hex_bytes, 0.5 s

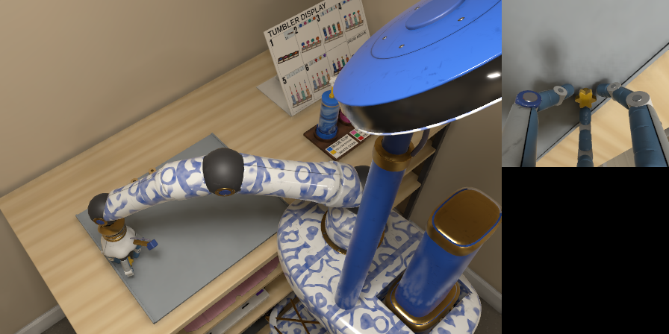R -354 1203 626, 0 100 -1, -65 -1 -76, 36, tips 0 -27 146, 23 13 147, -23 13 146. Base. Camera 2084, -1 79 62, 100 2 0

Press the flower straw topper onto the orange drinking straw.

800800800800800800DE980085E80078C7BC80A85F7D1802800800800
